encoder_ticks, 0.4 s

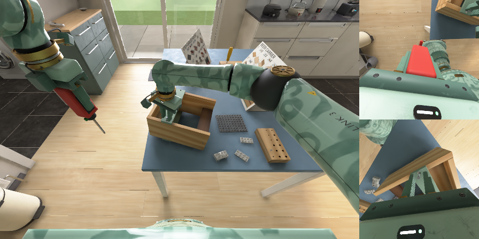R joints 91 -2 -99 64 117 -92 -53, 510 55 198, 2 5 -100, 55 83 6, 22. L joints 120 60 -100 117 144 -115 79, 402 273 377, 1 -2 -100, -26 -96 2, 42. Torso joints 382. Base. Head 0 50. Camera 129 0 634, 64 0 -77, 0 -100 0
3080,2028,925,2773,3382,1002,1441,22,3414,2735,906,3378,3689,744,2943,42,382,0,0,2048,2047,2618

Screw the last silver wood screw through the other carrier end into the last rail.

3111,2068,938,2831,3413,972,1455,22,3416,2733,906,3378,3691,743,2945,32,382,0,0,2048,2047,2618
